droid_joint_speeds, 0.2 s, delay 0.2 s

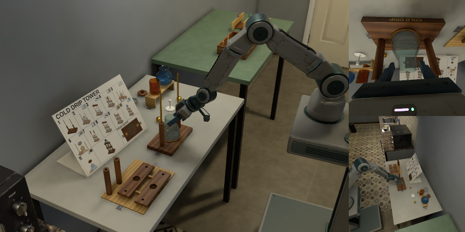R joints -19 50 0 104 34 -19 -19, 690 173 123, 69 4 -72, -5 100 1, 67. Torso joints 596. Base. Camera 90 1550 1167, 33 -76 -56, -92 -39 -1

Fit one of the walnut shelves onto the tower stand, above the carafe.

[-0.01, -0.06, 0.00, 0.07, 0.01, -0.01, 0.00, 0.39, 0.000, 0.000, 0.000, 0.00]
